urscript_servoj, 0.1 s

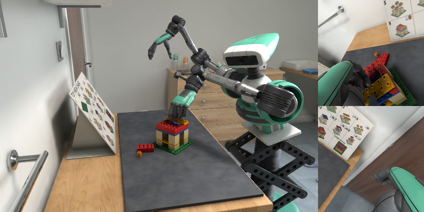R joints 142 54 -76 87 -92 102 -148, 540 -278 311, 0 -1 -100, 100 0 0, 96, tips 15 -12 123, 21 106 124, 4 106 125, -13 107 122, -28 104 102. L joints 134 50 -96 113 70 -100 97, 560 202 113, 8 -1 -100, -78 -63 -6, 10, tips 17 -29 107, 17 -64 109, 6 -43 74, -10 -40 66, -21 -39 60. Torso joints 122. Base. Camera 804 1152 513, -16 -93 -32, -98 18 -1
servoj([2.4776, 0.9452, -1.3252, 1.5252, -1.6064, 1.7836, -2.5756]) # right
rq_move(0) # right
set_thumb([0.015, -0.012, 0.123]) # right
set_index([0.021, 0.106, 0.124]) # right
set_middle([0.004, 0.106, 0.125]) # right
set_ring([-0.013, 0.107, 0.122]) # right
set_little([-0.028, 0.104, 0.102]) # right
servoj([2.3335, 0.8813, -1.6824, 1.9718, 1.2302, -1.7373, 1.6899]) # left
rq_move(229) # left
set_thumb([0.017, -0.029, 0.107]) # left
set_index([0.017, -0.064, 0.109]) # left
set_middle([0.006, -0.043, 0.074]) # left
set_ring([-0.010, -0.040, 0.066]) # left
set_little([-0.021, -0.039, 0.060]) # left
set_torso([0.122])
set_base([0.000, 0.000, 0.0000])

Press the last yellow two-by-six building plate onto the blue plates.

servoj([2.4778, 0.9420, -1.3258, 1.5211, -1.6073, 1.7837, -2.5766]) # right
servoj([2.3306, 0.8792, -1.6843, 1.9676, 1.2329, -1.7402, 1.6855]) # left
rq_move(216) # left
set_thumb([0.019, -0.026, 0.110]) # left
set_index([0.016, -0.067, 0.111]) # left
set_little([-0.021, -0.039, 0.059]) # left
set_base([0.000, 0.000, 0.0003])
